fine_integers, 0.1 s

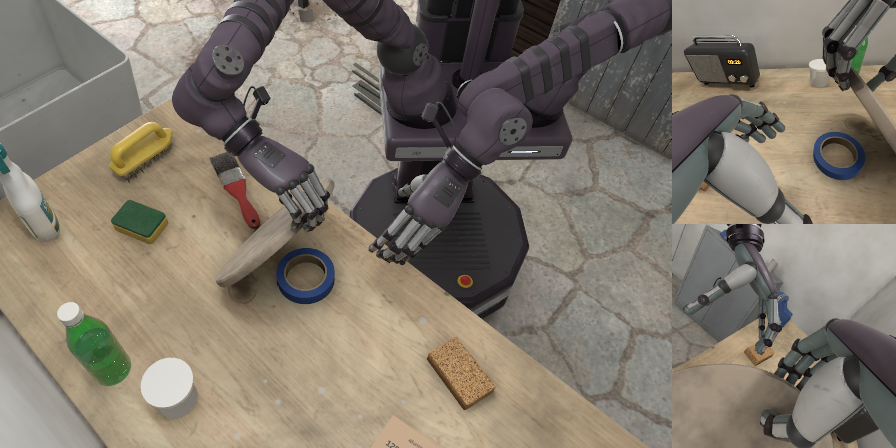R 575 -404 216, 19 25 -95, 54 78 31, 29, tips 16 17 139, 21 61 141, 4 60 141, -13 66 136, -27 57 121. L 560 -257 172, -20 -46 -87, -92 40 0, 114, tips 15 24 137, 21 -109 141, 4 -109 140, -13 -110 136, -28 -111 118. Camera 1171 -360 994, -59 1 -81, 1 100 0
57478,-40359,21554,9000,28641,4581,2873,1571,1718,13924,2121,6136,14131,397,6045,14141,-1264,6574,13597,-2723,5693,12089,56005,-25728,17226,14633,-22374,3897,11420,1506,2441,13740,2102,-10924,14062,400,-10934,14050,-1253,-11001,13594,-2806,-11109,11814

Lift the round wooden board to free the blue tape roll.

57507,-40349,21489,8959,28582,4852,1352,1645,2334,13893,2014,5416,13848,408,5656,13937,-1243,6482,13558,-2722,5731,12085,57515,-30402,12846,13131,-22114,4631,11420,1505,2438,13741,2105,-10923,14063,400,-10931,14050,-1255,-10999,13594,-2806,-11108,11815
